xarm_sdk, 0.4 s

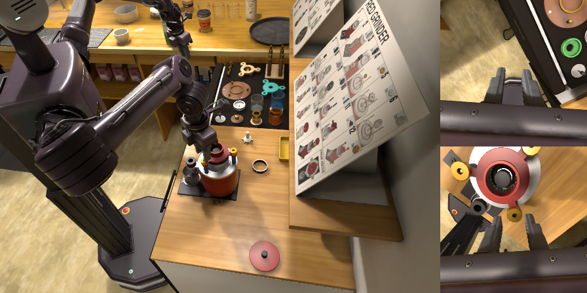R 413 -249 232, 0 0 -100, 35 -94 0, 32. L 489 370 196, 15 8 -99, 50 -87 1, 23. Base. Camera 356 -767 856, 14 64 -76, 95 -29 -7
right.set_servo_cartesian([412.8, -249.4, 232.1, 180.0, 0.0, 20.4])
right.set_gripper_position(244)
left.set_servo_cartesian([488.5, 370.4, 196.2, 179.6, -9.8, 29.8])
left.set_gripper_position(176)
base.move(0.0, 0.0, 0.0)

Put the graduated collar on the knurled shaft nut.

right.set_servo_cartesian([412.7, -248.9, 232.9, 180.0, 0.1, 20.5])
left.set_servo_cartesian([488.4, 371.3, 196.0, 179.6, -9.8, 29.8])
base.move(0.0, 1.1, -3.6)
